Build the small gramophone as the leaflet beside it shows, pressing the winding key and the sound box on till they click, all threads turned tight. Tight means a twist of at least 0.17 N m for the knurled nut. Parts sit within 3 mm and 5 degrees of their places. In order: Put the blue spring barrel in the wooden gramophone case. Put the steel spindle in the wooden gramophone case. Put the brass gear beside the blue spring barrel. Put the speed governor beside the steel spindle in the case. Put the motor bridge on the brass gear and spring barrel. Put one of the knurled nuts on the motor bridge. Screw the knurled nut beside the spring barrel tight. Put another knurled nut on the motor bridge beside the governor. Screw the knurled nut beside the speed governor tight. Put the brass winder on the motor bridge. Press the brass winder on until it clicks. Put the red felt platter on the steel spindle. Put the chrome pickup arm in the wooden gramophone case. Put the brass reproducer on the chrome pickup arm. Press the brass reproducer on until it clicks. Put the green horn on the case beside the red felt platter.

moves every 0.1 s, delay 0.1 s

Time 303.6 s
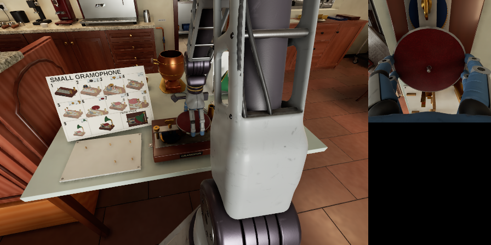C543 R513610378500600500482500598126t519423644i518576645m482576645r482423644e522476317 E459542

R500499500
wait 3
Ri501455506r501555506
hold
R500501500t499527507i501464507m501465507r501544508
Rt500510503i500487504m500487504r500516505
Rt500499500i500500501m500500501r500499500
Ri500501500m500501500
R501500501t500499500r500499499
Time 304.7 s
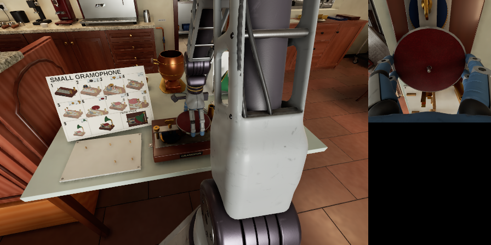C543 R513610378500600500482500598126t519420644i518579644m482579644r482420644e522476317 E459542

Ri500499499m500499499
R500500500t500499499i500501498m500501498r500499498
Rt500495496i500506495m500506495r500494495
Rt499491493i500512492m500512492r500489492
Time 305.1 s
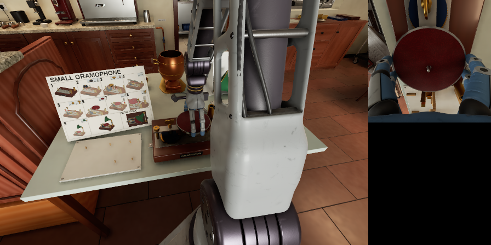C543 R513610378500600500482500598126t519418642i518580642m482580642r482419641e522476317 E459542

Rt499494496i500509495m500509495r500491495
Rt500498499i500504498m500504498r500496498
Rt500501501i500499501m500499501r500501501
Rt500502501i500498502m500498502r500503502
Rr500503502
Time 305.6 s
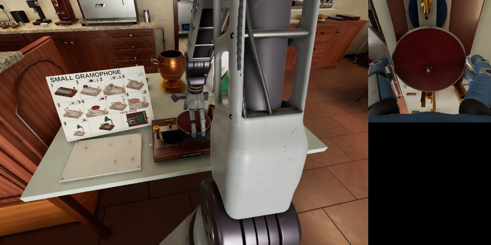C543 R513610378500600500482500598126t518414639i518587639m482587639r482413638e522476317 E459542

Ri500499501r500502502
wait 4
R499500500
hold
hold
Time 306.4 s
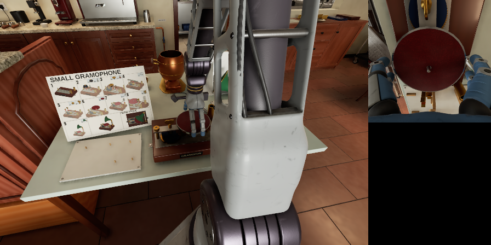C543 R513610378500600500482500598126t518414639i518586639m482586639r482414639e521476317 E459542

hold
R500494500
R500487500t500501501i500497502m500497502r500503502
R501477503500502500500t500504503i500494504m500493504r500506504
R502473508499505499500t500507505i500491506m500490506r500509506
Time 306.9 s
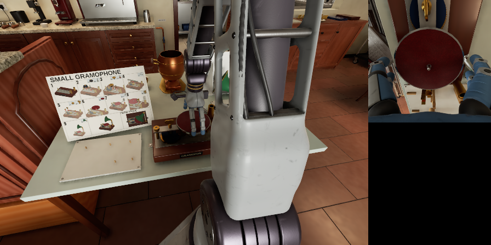C543 R513607378500600500482500598126t518415640i518585640m482585640r482415640e522474314 E459542

R503480518496516497500t500510506i500489506m500489506r500511506
R504491527494527495500t500511505i500488504m500488504r500512504
R506498533493531494500t500509503i500488502m500488502r500512502
R506500536494532493500t500507501i500489501m500490501r500510501
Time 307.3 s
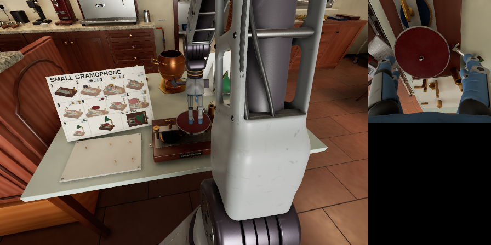C543 R515599386504600493511506599126t518426646i518572646m482571647r482428646e522477321 E459542

R506501535495532491500t500505500i500490500m500491500r500510500
R505500531496532490500t500505500i500490500m500490500r500510500
R505502531496532489500t500506500i500490500m500489500r500511500
R505504532495531489500t500508500i500489500m500489500r500511500
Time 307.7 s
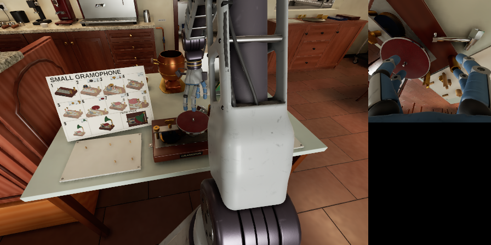C543 R517599401511598482557509582109t518434647i518559647m482559647r482441647e520487336 E459542

R505508531495531489500t500510500i500489500m500489500r500511500
R505511528496531489500t500510500i500489500m500489500r500511500
R504515525498531487500t500509500i500489500m500489500r500511500
R504519521499530484500t500509500i500488500m500489500r500512500
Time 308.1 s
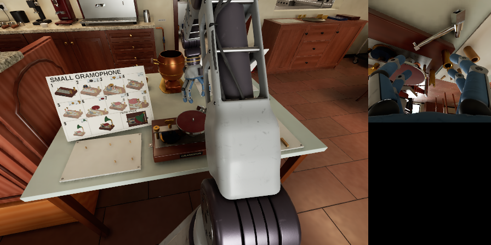C543 R520602412514594470586503551088t518444647i518548647m482547647r482452647e519497348 E459542

R503523519499529483500t500509500i500488500m500489500r500512500
R502526517499528482500t500509500i500488500m500488500r500512500
R502528516499528482500t500509500i500488500m500488500r500512500
R502530515500528483500t500509500i500488500m500488500r500512500
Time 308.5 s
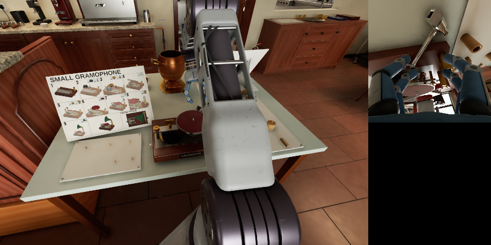C543 R521611420522589460598480509063t518455647i518534647m482534647r482466647e517513361 E459542

R503529514500527484500t500510500i500495500m500494500r500506500
R502525512499523486500t500511500i500495500m500495500r500505500
R501518508499517490500t500511500
R501511505500510493500i500499500r500501500
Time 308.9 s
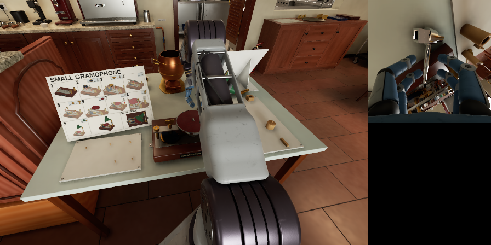C543 R522624426524583449585456470039t518469647i518524647m482524647r482476647e517536373 E459542

R501505502500505497500t500507498i500488497m500488497r500512497
Rt500502500i500499500m500499500r500501500
Rt500502499i500498499m500498499r500502499
Rt500501501i500505501m500505501r500495501
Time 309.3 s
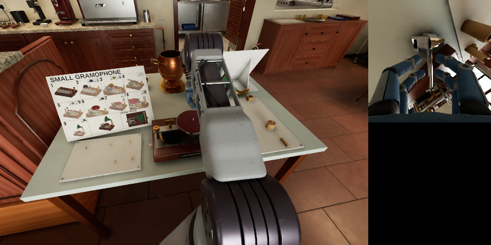C543 R523626427524581447580453464026t518476646i518518646m482518646r482482646e517539374 E459542

hold
R500502498500499499500
R502505495500498498500
R503510492499498498500
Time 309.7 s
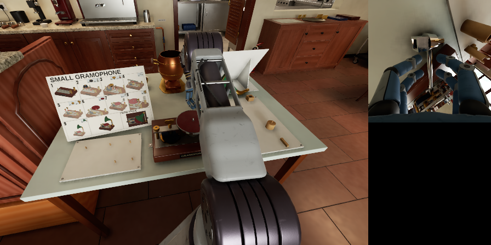C543 R523627426526581447580452465028t518478647i518522646m482521647r482478646e516538373 E459542

R504513490499499498500
R504511492
R503507495
R502504497
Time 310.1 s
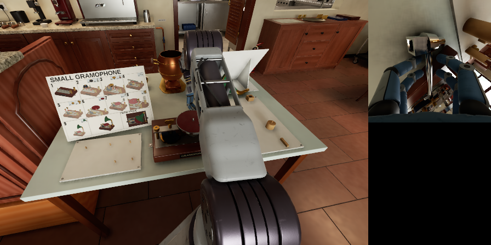C543 R524632423528580447580450466028t518478647i518522646m482522647r482478646e516537373 E459542

hold
hold
Rt500503500i500499500m500498500r500501500
Rt500506500i500495500m500495500r500505500
Rm500495500
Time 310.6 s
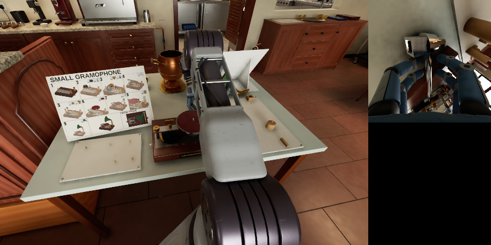C543 R525632423528580447580450466025t518480647i518521646m482520647r482479647e516537373 E459542

Rt500506500i500495500m500495500r500505500
Rt500506500i500495500m500495500r500505500
Rt500506500i500495500m500495500r500505500
Rt500500499i500495500m500495500r500505500
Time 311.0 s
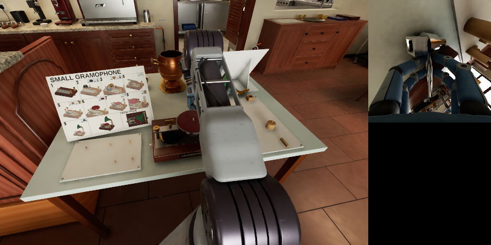C543 R525632423528580447580450466012t518487647i518515647m482514647r482485647e516537373 E459542

Ri500499500m500494500r500505500
Rt500510496i500489495m500489495r500511495
Rt500524489i500470483m500470482r500530483
Rt500535479i500456467m500456465r500545466
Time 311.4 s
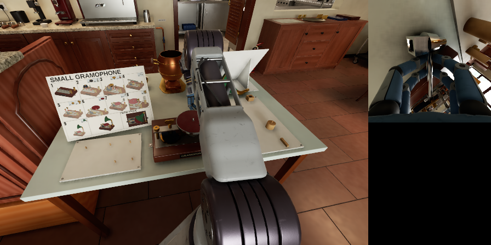C543 R525632423528580447580450466008t518489646i518513646m482512646r482487646e516537373 E459542

Rt500536476i500453463m500453461r500547462
Rt500535476m500455463
Ri500454465m500456465
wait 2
R500494500
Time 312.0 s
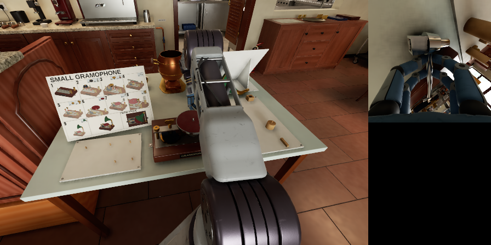C543 R525632423528580447580450466006t518490646i518512645m482510645r482488646e516537373 E459542

R500486500
R500474500
R500464500
R500455501500500501500
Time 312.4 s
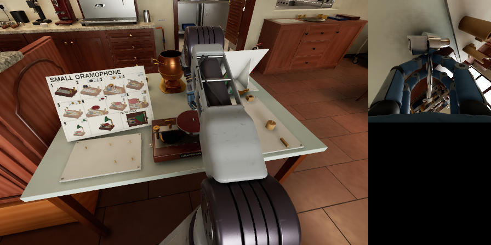C543 R525624422528580447580450466006t518490646i518512645m482510645r482488646e517531371 E459542

R500449501
R501446499500500501500
R502447496501499502500
R506454491502498507500
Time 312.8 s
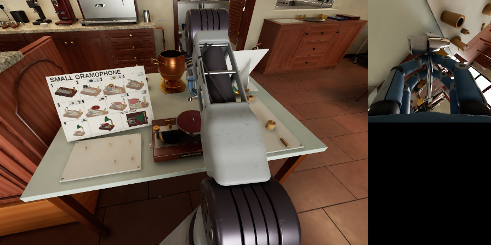C543 R525602422526581448581452466006t518490646i518512645m482510645r482488646e518519365 E459542

R510464486505496513500
R512476485509494521500
R512484484512492527500t500535475m500456467
R513491483513491531500
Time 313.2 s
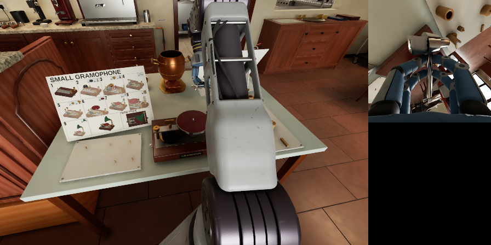C543 R528589417513589455590471468006t518490646i518512645m482510645r482488646e524505356 E459542

R514494482513491531500
R515497481513491531500
R515499480513491531500
R515501481513491532500
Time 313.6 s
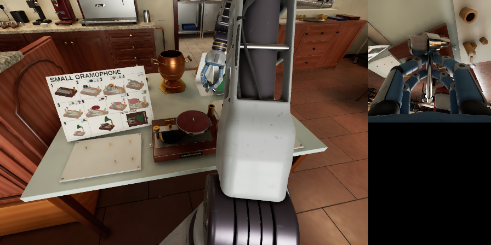C543 R533587409471592474595526483006t518490646i518512645m482510645r482488646e540489339 E459542

R514502483514491532500
R513504485514491531500
R511507486513491529500
R510519486508494520500
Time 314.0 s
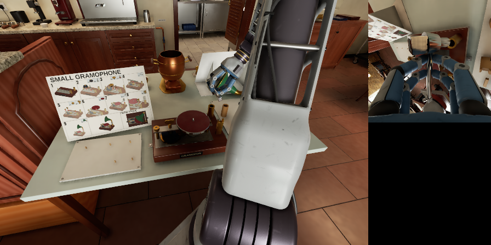C543 R538587403438577484578563502006t518490646i518512645m482510645r482488646e550490337 E459542

R509528487504497510500
R505526491502499504500
R502518497
R500509500
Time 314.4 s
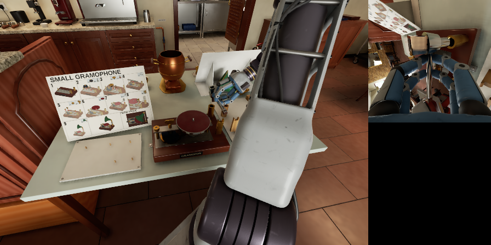C543 R541597397424564486563577512006t518490646i518512645m482510645r482488646e559496341 E459542

R500503500
Rt500536474i500455466m500456468
hold
hold
R501500500501500501500
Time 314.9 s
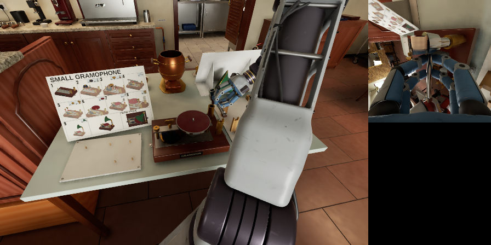C543 R541599397425564486563577512006t519490645i518512645m482510645r482488646e559497342 E459542

R501501500501500503500
R502503499500500507500
R502504498500500509500
R502505498500500510500
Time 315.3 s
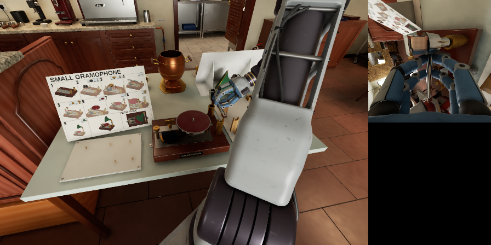C543 R541600397419557487556582512006t519490645i518512645m482510645r482488646e562500343 E459542

R502504498500500510500
R502504499500500508500
R501502499501500505500
hold
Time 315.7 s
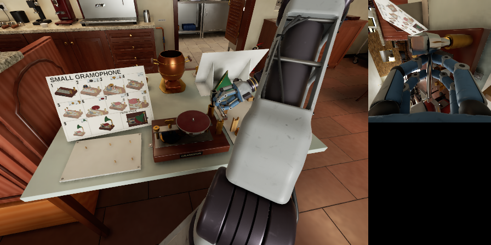C543 R542601396413548487546588513006t519490645i518512645m482510645r482488646e565504346 E459542

R500500500500500501500
hold
hold
hold
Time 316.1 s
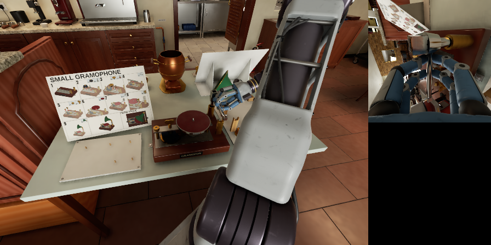C543 R542602396413547487545588513006t519490645i518512645m482510645r482488646e566505346 E459542

R500502500
R500504500
R500505500t500536473m500457469
R500505500
R500506500
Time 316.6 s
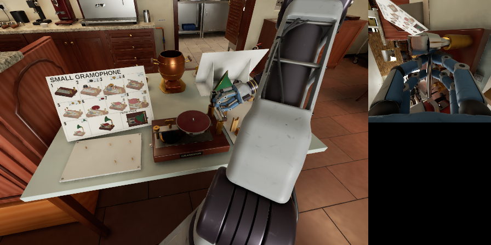C543 R542603396413547487545588513006t519490645i518512645m482510645r482488646e566506347 E459542

R501507500
R501506500
R501505500
R501506501
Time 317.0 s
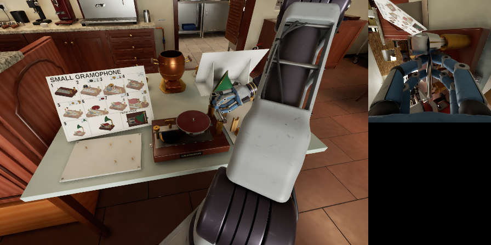C543 R541606396413547486545588513006t519490645i518512645m482511645r482489646e567507348 E459542

R501506501
R501505500
R501505500
R502506500
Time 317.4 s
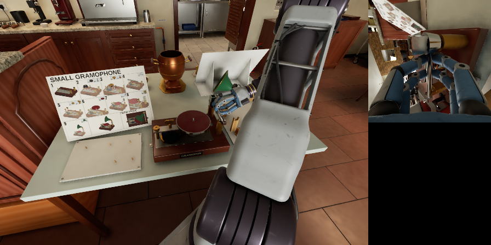C543 R541608396413547486545588513006t519490645i518512645m482511645r482489646e567509349 E459542

R502506501
R502505501
R501499500
Rt500537472i500455467m500458470
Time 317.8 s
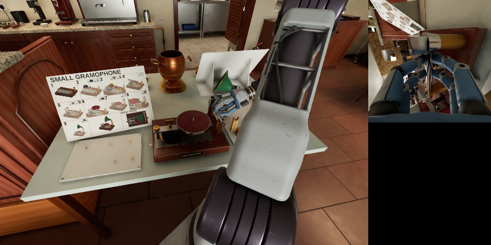C543 R541610396413546486545588513006t519490645i518512645m482510645r482488646e567510350 E459542

hold
hold
R502499501
hold
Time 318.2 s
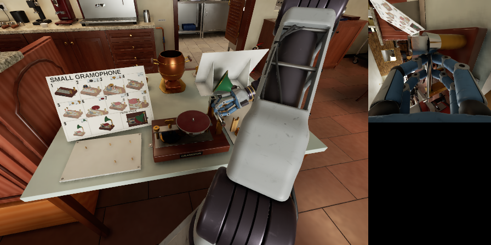C543 R541610396413547486545588513006t519490645i518512645m482510645r482489646e567509350 E459542

Rt500526484i500467481m500469483r500534479
Rt500507497i500491497m500492497r500509496
Rt500499500i500499500m500499500r500500501
R502500501i500500499m500500499r500499500
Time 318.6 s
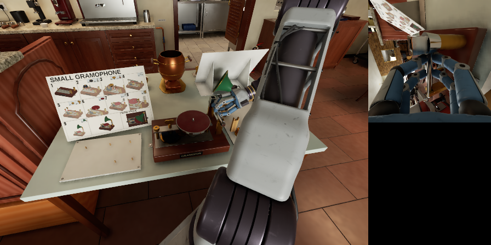C543 R541610396413547486545588513009t519489646i518513646m482512646r482487647e567509350 E459542

Rt500500499i500500499m500500499
R501500500t500500499i500500499m500500499
Rt500498499i500503500m500503500r500498499
Rt500497500i500504500m500503500
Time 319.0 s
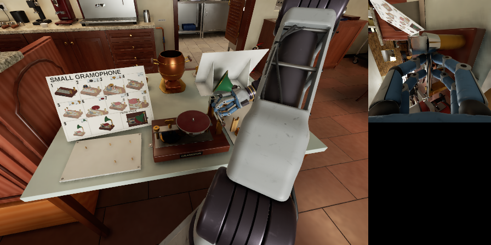C543 R542610396413547487545588513012t519486645i518515645m482513646r482485647e567509350 E459542

Rt500498500i500503500r500498499
Ri500501500m500502500
Rt500498501i500500501m500502501r500498501
Ri500500501m500502501
Rt500498501i500501501m500502501
Rt500498500
hold
R501499500t500499500m500501500
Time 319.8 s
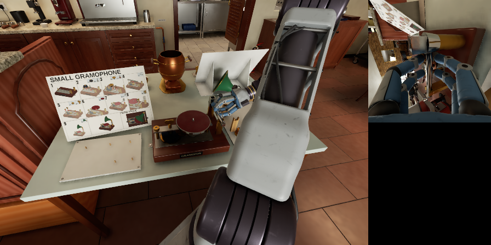C543 R542610396413547487545588513020t519482646i518518646m482518647r482482647e567509350 E459542

R506496501
R513491502t500497500i500503500m500503500r500497500
R522483502500500499500t500495500i500506500m500505500r500495500
R527480500501500495500i500505500m500505500
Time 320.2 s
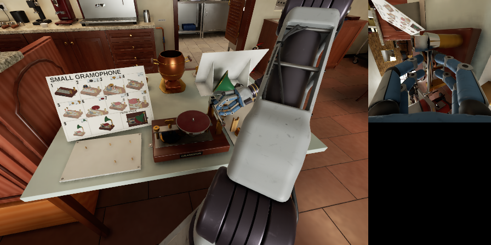C543 R547605397413548487546588513025t519479646i518520646m482520647r482480647e569508348 E459542

R525485493502500486500
R520492487503501476500
R518496484504501470500
R518497484504500467500
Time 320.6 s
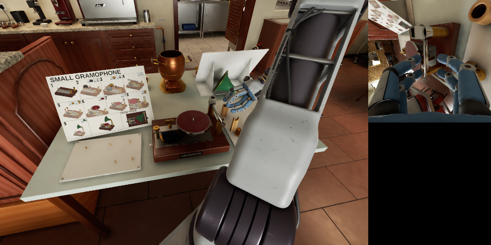C543 R558602393432573490571569516031t519476646i518523647m482523647r482477647e564495337 E459542

R519499484504500465500
R518501484504501465500
R516504485504501465500
R515511487504500468500
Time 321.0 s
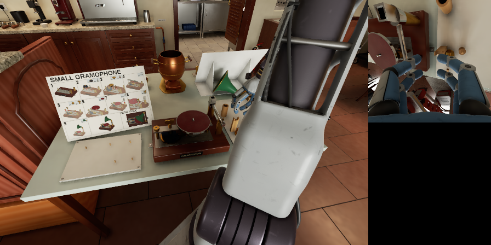C543 R567603386476597496596524517031t519476646i518523647m482524647r482477647e551481323 E459542

R514523488503500478500
R512535490502500487500
R507542494
R501540498500500498500
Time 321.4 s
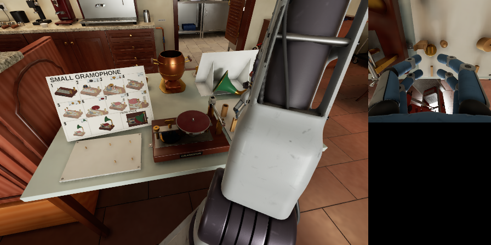C543 R572616382499600500598501518031t519476646i518523647m482524647r482477647e550482326 E459542

R500529499
R500517500500500499500
R500507500
hold
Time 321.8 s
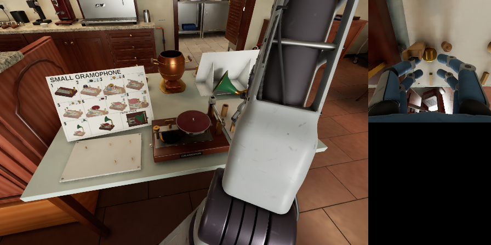C543 R572625382500600500598500518031t519476646i518523647m482524647r482477647e551486331 E459542

hold
R500500500
R500502500
R500508499500499500500
R500513499500498500500
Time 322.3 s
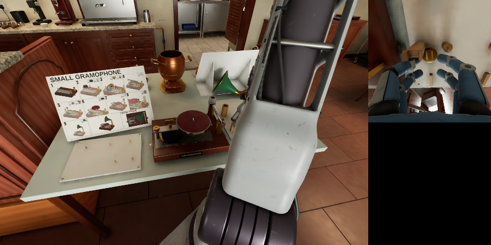C543 R572627382500600500598500518031t519476646i518523647m482524647r482477647e552487332 E459542

R500516499
R500514500
R500508500
R500502500
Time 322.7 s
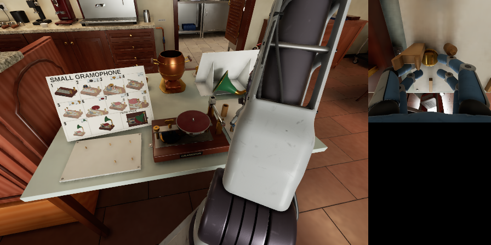C543 R572632382500600500598500519031t519476646i518523647m482524647r482477647e553490335 E459542

hold
Rt500502500i500498500m500497500r500503500
Rt500504500i500495500m500495500r500506500
Rt500504500m500495500
Rt500504500i500495500m500495500r500506500
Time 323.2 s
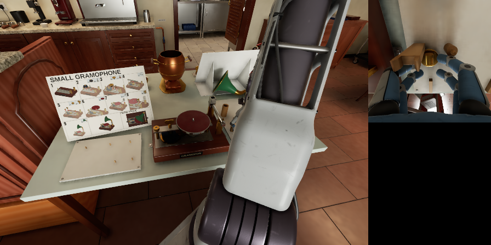C543 R572632382500600500598500519026t519479646i518521647m482521647r482480647e553490335 E459542

Rt500504500i500495500m500495500r500506500
Rt500504500i500495500m500495500r500506500
Rt500504500i500495500m500495500r500506499
Rt500504500i500495500m500495500r500506499
